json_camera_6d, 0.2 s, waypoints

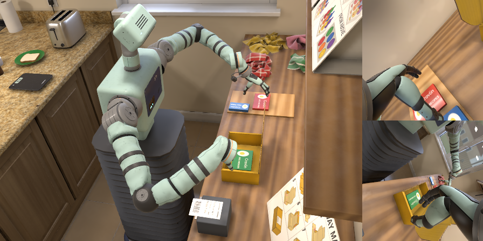R 181 158 1304, 37 70 61, -6 -64 77, 32, tips 13 17 104, 18 62 105, 4 61 105. L 366 -129 1735, 11 77 63, -96 -8 26, 81, tips 12 15 101, 18 -94 101, 3 -95 103. Base. Camera 1162, -11 -76 -64
{"right": {"position": [0.181, 0.158, 1.304], "rotation": [-0.929, 0.320, 0.188, -0.063, -0.635, 0.770], "gripper": 0.032, "thumb": [0.013, 0.017, 0.104], "index": [0.018, 0.062, 0.105], "middle": [0.004, 0.061, 0.105]}, "left": {"position": [0.366, -0.129, 1.735], "rotation": [-0.255, 0.635, -0.729, -0.961, -0.082, 0.265], "gripper": 0.081, "thumb": [0.012, 0.015, 0.101], "index": [0.018, -0.094, 0.101], "middle": [0.003, -0.095, 0.103]}, "base": [0.000, 0.000, 0.000]}

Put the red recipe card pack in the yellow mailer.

{"right": {"position": [0.181, 0.159, 1.304], "rotation": [-0.929, 0.320, 0.188, -0.063, -0.635, 0.770], "gripper": 0.032, "thumb": [0.013, 0.017, 0.104], "index": [0.018, 0.061, 0.105], "middle": [0.004, 0.062, 0.105]}, "left": {"position": [0.395, -0.149, 1.774], "rotation": [-0.262, 0.641, -0.721, -0.959, -0.088, 0.270], "gripper": 0.081, "thumb": [0.013, 0.015, 0.101], "index": [0.018, -0.095, 0.101], "middle": [0.003, -0.095, 0.103]}, "base": [0.000, 0.000, 0.000]}
